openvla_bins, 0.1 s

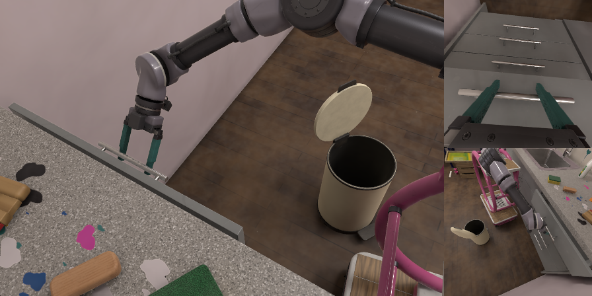R -222 38 925, -28 92 28, 83 38 -40, 80. Camera 1618, -11 -60 -79

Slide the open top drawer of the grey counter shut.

121 138 122 126 126 129 255
